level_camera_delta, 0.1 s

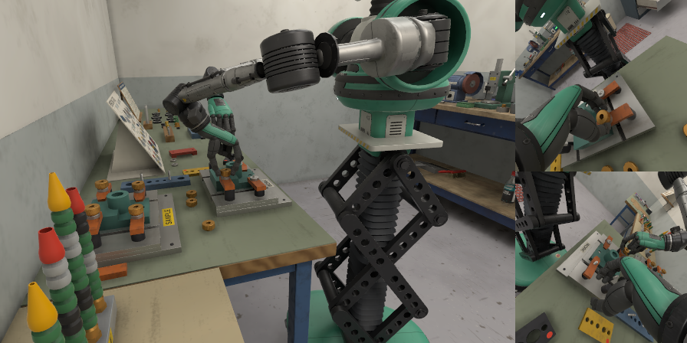R -111 250 1066, 1 100 -1, 40 -1 -92, 37, tips 15 21 124, 23 73 126, 6 73 125, -10 40 66, -22 39 60. L -91 282 810, 0 100 1, -94 0 -35, 22, tips 16 -27 124, 24 -64 125, 6 -65 125, -10 -43 56, -22 -41 51. Base. Camera 381, 0 33 94, 100 1 0

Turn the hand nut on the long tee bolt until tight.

R500500500500500500501t500500500i500500500m500500500r500500500l501501499 L500501499498531500485t500488497i499507498m500503499r500501500l500500500 B500500500
